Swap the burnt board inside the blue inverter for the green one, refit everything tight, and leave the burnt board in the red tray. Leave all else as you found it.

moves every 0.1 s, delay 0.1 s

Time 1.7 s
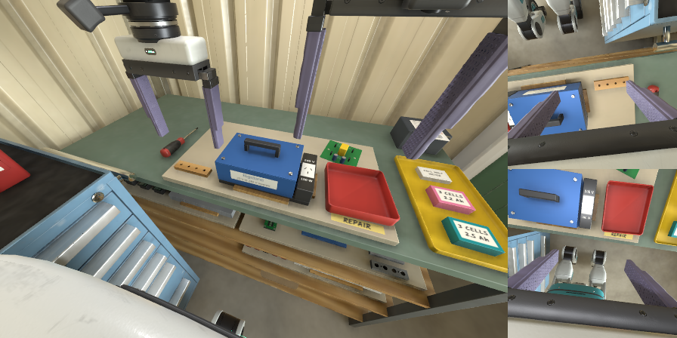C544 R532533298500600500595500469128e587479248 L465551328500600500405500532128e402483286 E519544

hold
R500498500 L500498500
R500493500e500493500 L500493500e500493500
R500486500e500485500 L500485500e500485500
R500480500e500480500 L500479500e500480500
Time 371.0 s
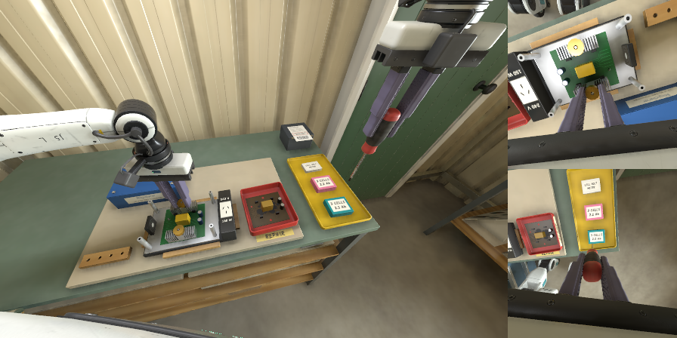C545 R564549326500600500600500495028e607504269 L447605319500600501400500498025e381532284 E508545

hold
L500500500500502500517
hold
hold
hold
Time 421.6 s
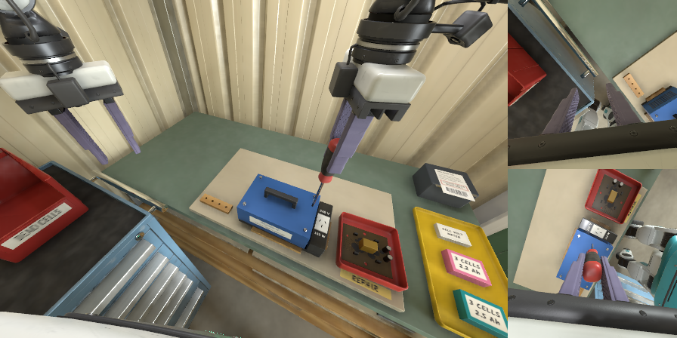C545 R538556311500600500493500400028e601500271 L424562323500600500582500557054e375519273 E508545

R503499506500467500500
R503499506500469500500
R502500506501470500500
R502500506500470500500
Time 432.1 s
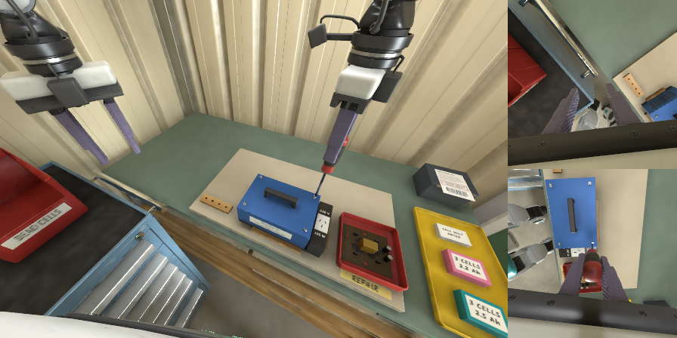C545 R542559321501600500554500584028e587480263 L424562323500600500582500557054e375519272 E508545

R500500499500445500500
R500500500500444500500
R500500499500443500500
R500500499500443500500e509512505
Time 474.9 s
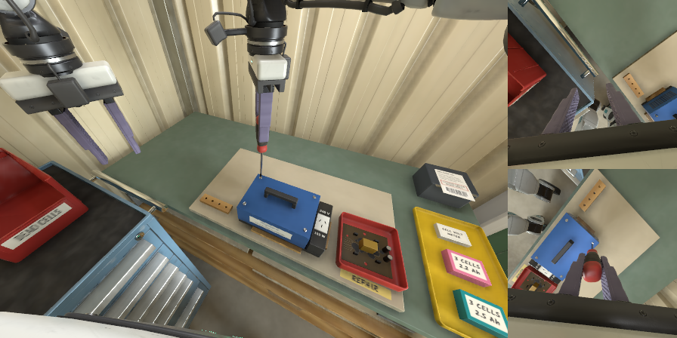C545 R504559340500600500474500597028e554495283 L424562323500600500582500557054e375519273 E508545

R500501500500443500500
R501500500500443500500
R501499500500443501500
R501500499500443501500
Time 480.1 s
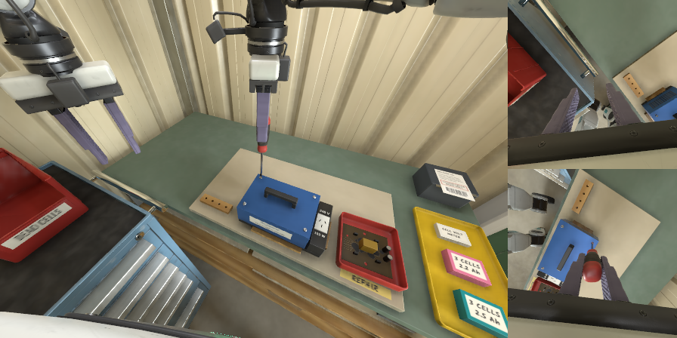C545 R504559340500600500496500600028e553495283 L424562323500600500582500557054e375519273 E508545

R500500499500443500500
R500500499500443500500
R500500500500443500500e503504502
R501500500500443500500
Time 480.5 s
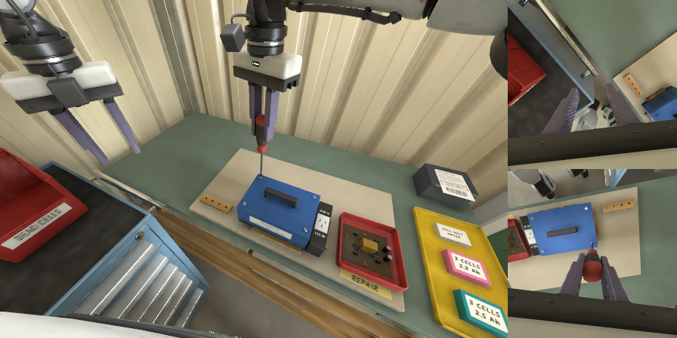C545 R504560339500600500420500561028e556498285 L424562323500600500582500557054e375519273 E508545

R501499500500443501500
R501500500500442501500
R501500500500442500500
R500500500500443500500
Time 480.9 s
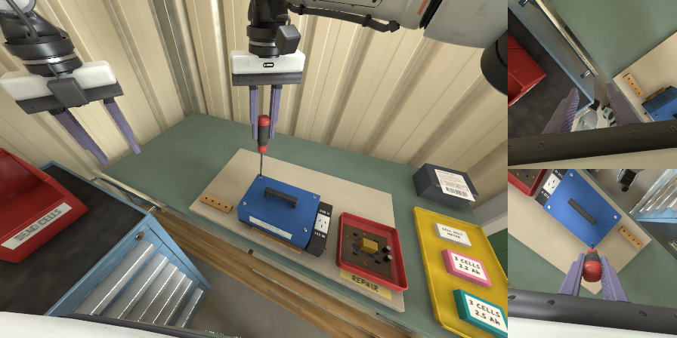C545 R505560339500600500403500477028e558501286 L424562323500600500582500557054e374519273 E508545

R500500500500443500500
R501500501500443500500
R501500501500443500500
R500500501500443500500e500503501
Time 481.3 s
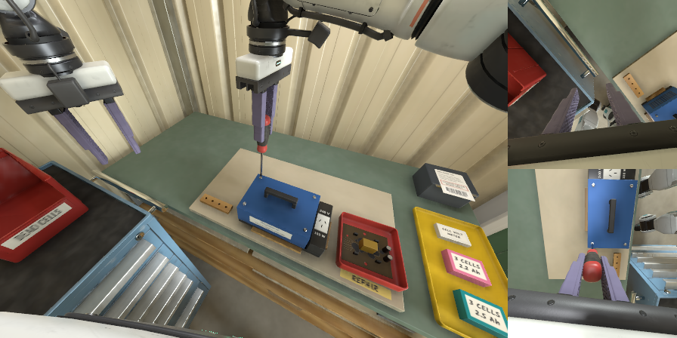C545 R505560340500600500466500406028e558504288 L424562323500600500582500557054e375519273 E508545

R500500500500443500500
R500500500500443500500
R500500500500443500500
R500500501500443500500
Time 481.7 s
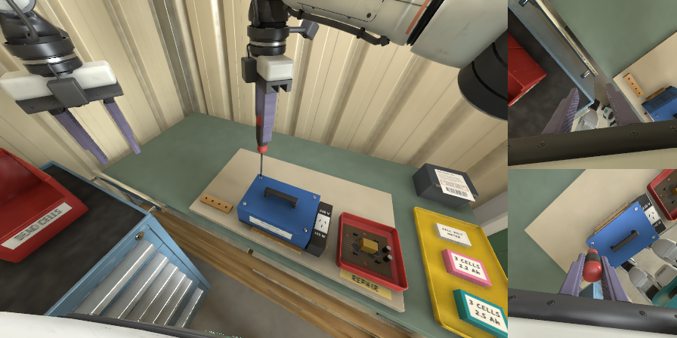C545 R505560340500600500540500408028e559506288 L424562323500600500582500557054e375519273 E508545

R499500501500446500500
R499505500500467500500
R500509500500493499500
R501506500500523499500
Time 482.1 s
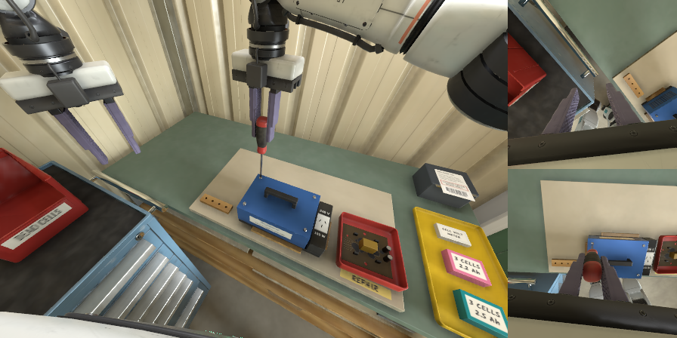C545 R505561340500600500585500447028e559508290 L424562323500600500582500557054e375519273 E508545

R501504500500547500500
R501504500500557500500
R500504500499559500500e499494497
R500504499499559500500
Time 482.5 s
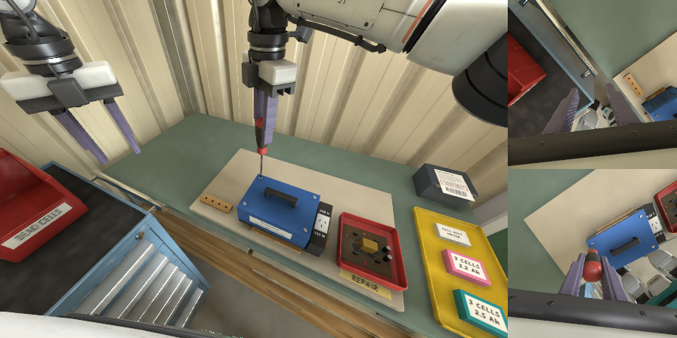C545 R505561340500600500534500406028e559507289 L424562323500600500582500557054e375519273 E508545

R500504499500559499500
R499504499500559499500
R499504499500559500500
R500504499500559500500
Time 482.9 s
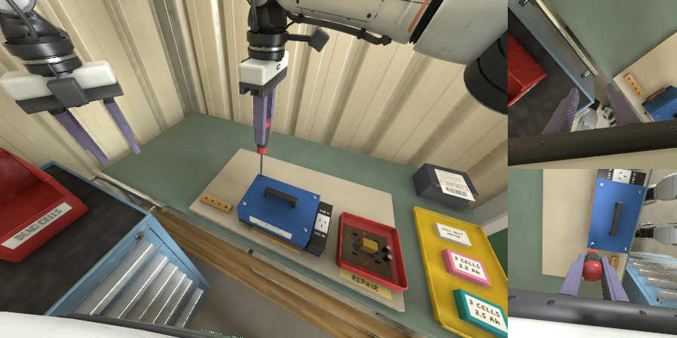C545 R505561340500600500448500415028e559504288 L424562323500600500582500557054e375519273 E508545

R499504500499559500500
R499504500499559500500
R499504500500559500500e498491496
R499504500500559500500
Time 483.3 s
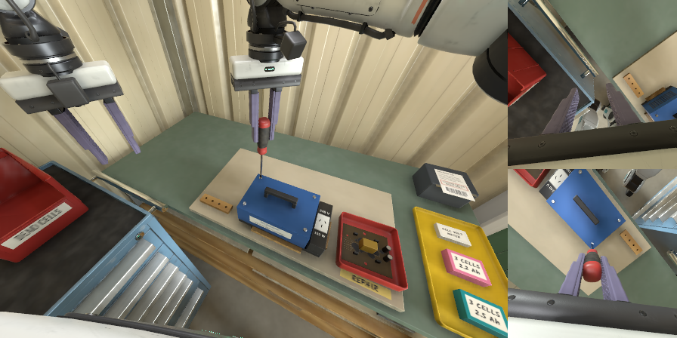C545 R505561339500600500401500487028e558502287 L424562323500600500582500557054e375519273 E508545

R499504500500559500500
R499504500500559500500
R499504501500559500500
R499504501500559500500
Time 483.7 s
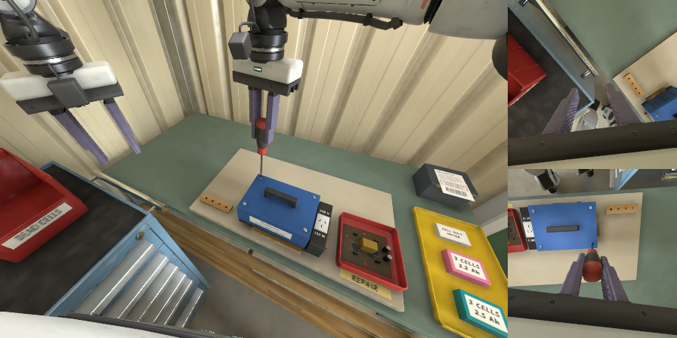C545 R505561340500600500435500576028e556498285 L424562323500600500582500557054e375519273 E508545

R499504501500559500500
R499504501500559500500
R500504501500560500500
R500504501499560500500e492493495
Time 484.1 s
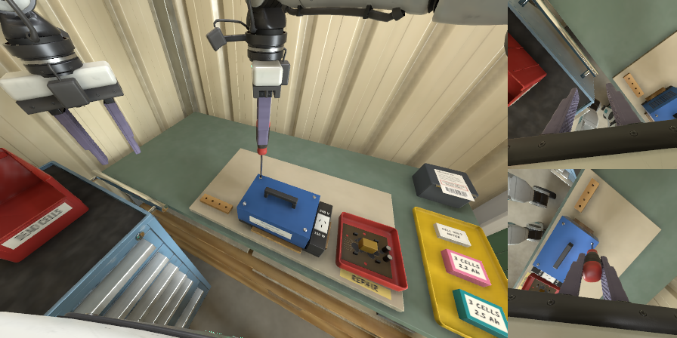C545 R504561340500600501508499600028e555496284 L424562323500600500582500557054e375519273 E508545

R500504501499555500500e491493495
R499504500500534499500
R499504500500512499500
hold
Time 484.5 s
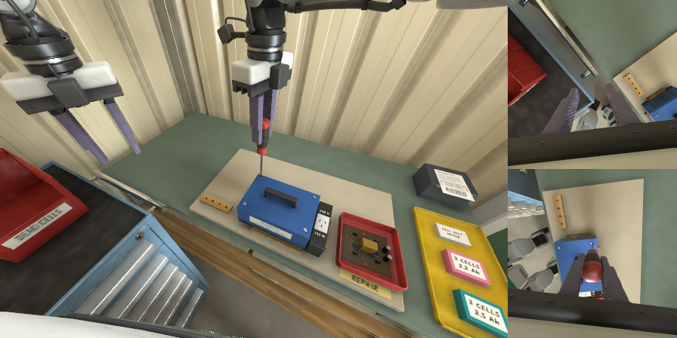C545 R504561340500600500565499576028e552493282 L424562323500600500582500557054e375519273 E508545

hold
R501499500500497500500
R500494500500490500500
R500493500500471500500
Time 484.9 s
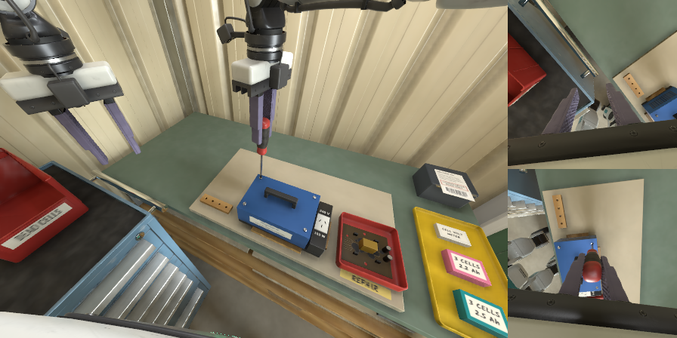C545 R504561340500600500562500578028e552493281 L424562323500600500582500557054e375519273 E508545

R500497499500452500500
R501500499500444500500
R500500500499443500500
R500500500499443500500
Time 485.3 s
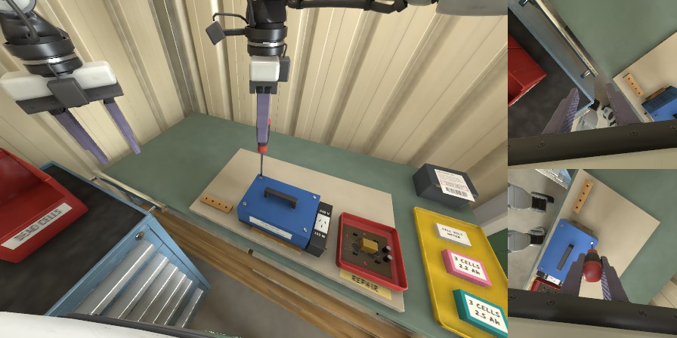C545 R504560340500600500484500599028e554496283 L424562323500600500582500557054e374519273 E508545

R500500499500443501500
R500500499500443501500
R501500499500443500500
R500500500500443500500
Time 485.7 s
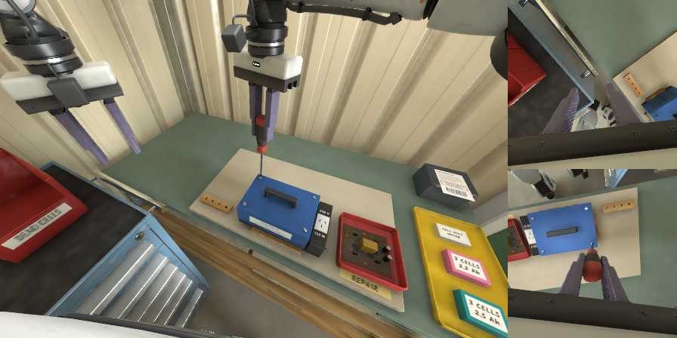C545 R504560339500600500420500560028e556498285 L424562323500600500582500557054e374519273 E508545

R500500500500443500500
R501500500500443500500e502504502
R501500500500443501500
R501499500500443501500
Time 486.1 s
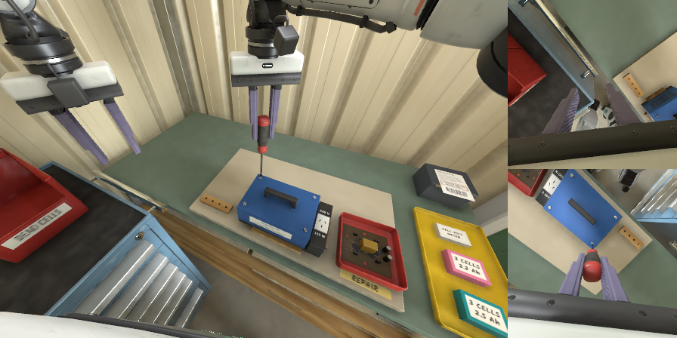C545 R505560339500600500403500477028e557501286 L424562323500600500582500557054e375519273 E508545

R501500500500443500500
R500500501500443500500
R500500501500443500500
R500500500500443500500
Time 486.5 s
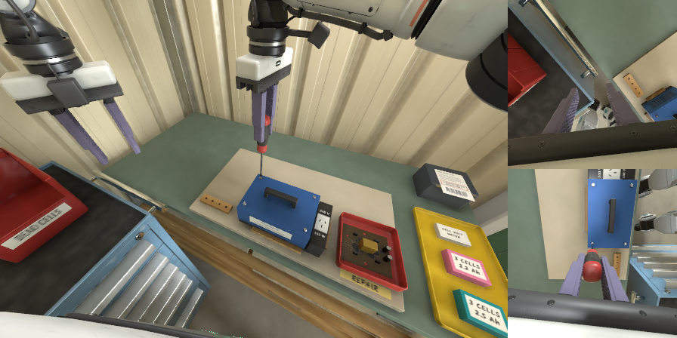C545 R505560340500600500465500406028e558504288 L424562323500600500582500557054e375519273 E508545

R500500500500442500500
R500500500500442500500
R500500501500443500500e499502501
R500500501500443500500
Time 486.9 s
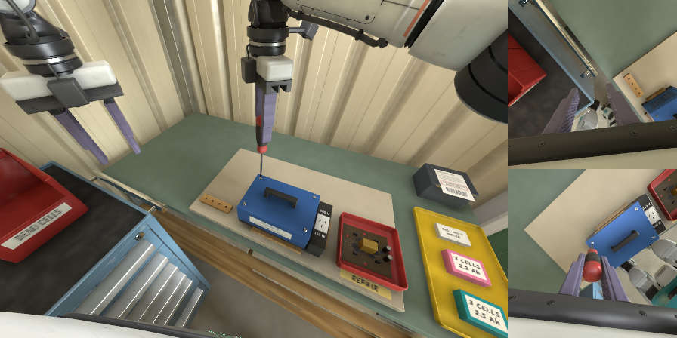C545 R505560340500600500550500414028e559506289 L424562323500600500582500557054e375519273 E508545

R500500501500447500500
R500505500500467500500
R500509500500493500500
R500507500500523500500
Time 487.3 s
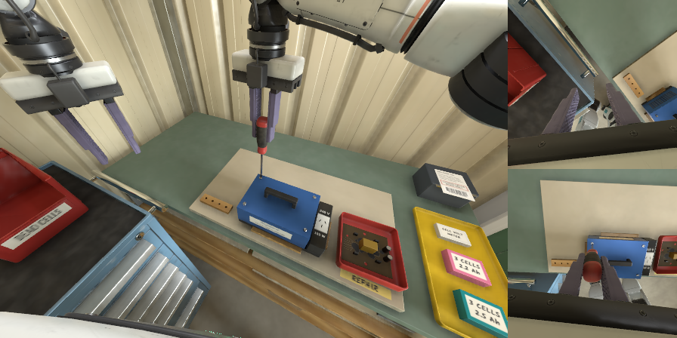C545 R505561340500600500586500449028e559508289 L424562323500600500582500557054e375519273 E508545

R500505500500547499500
R500504500499557499500
R501504499500559500500
R501504499500559500500
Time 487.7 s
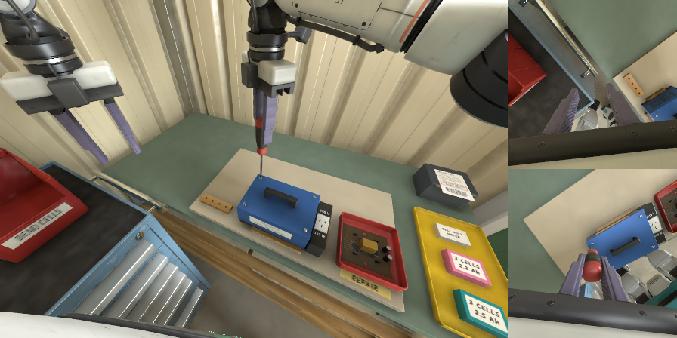C545 R505561340500600500534500406028e559507289 L424562323500600500582500557054e375519273 E508545

R500504499500559500500e500494497
R499504500499559500500e497492497
R499504500499559499500
R499504499500559499500
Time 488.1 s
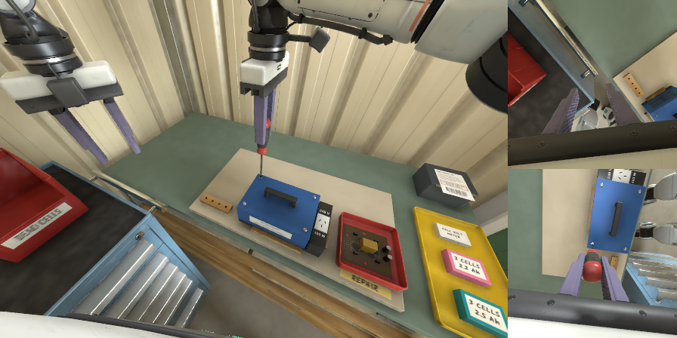C545 R505561340500600500448500415028e559504288 L424562323500600500582500557054e375519273 E508545

R499504499500559500500
R500504500500559500500
R499504500500559500500
R499504500500559500500
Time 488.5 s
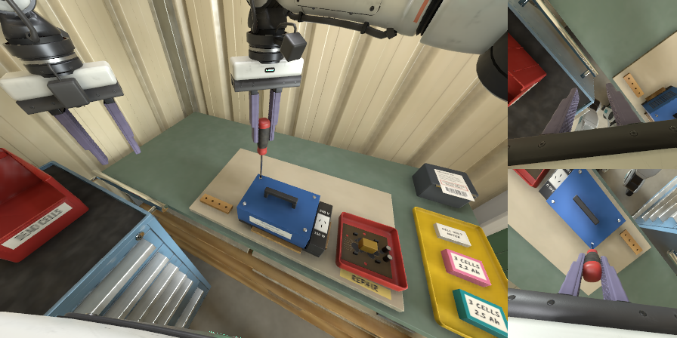C545 R505562340500600500400500498028e558501287 L424562323500600500582500557054e375519273 E508545

R499504500500559500500
R499504501500559500500
R499504501499559500500e493493496
R499504501500559500500
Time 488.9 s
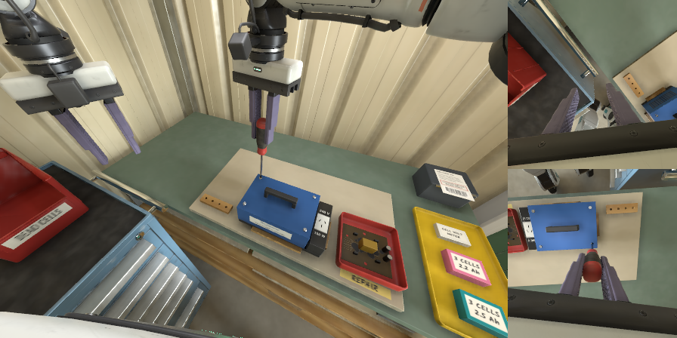C545 R505562340500600500427500569028e557499286 L424562323500600500582500557054e374519273 E508545

R499504500500559499500
R499504501500559499500
R500504501500559500500
R500504501500559500500
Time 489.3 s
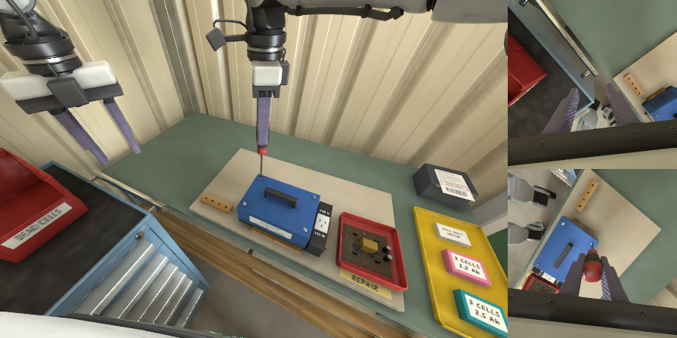C545 R505561340500600500519500598028e554495283 L424562323500600500582500557054e375519273 E508545

R500503501500555500500
R500499501500531500500
R500494500500502500500
R500493500500473500500
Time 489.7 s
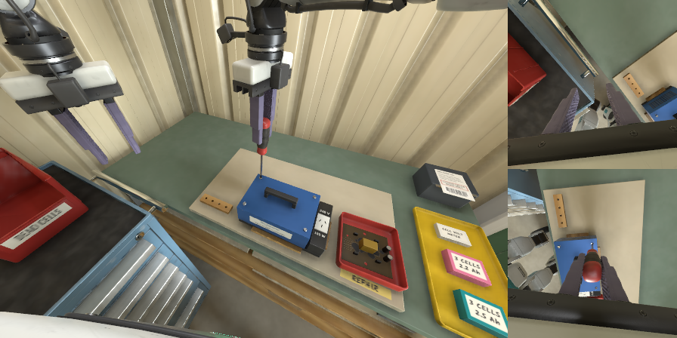C545 R505561340500600500562500579028e552493282 L424562323500600500582500557054e375519273 E508545

R500496500500452500500
R500500499500444500500e504504503
R500501499500443500500
R500500499500443500500
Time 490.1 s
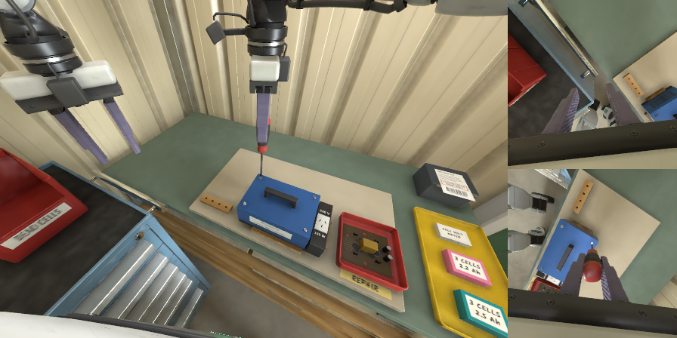C545 R504560340500600500495500600028e553495283 L424562323500600500582500557054e375519273 E508545

R500500500500443500500
R500500500500443500500
R501500500500443500500
R501500499500443500500
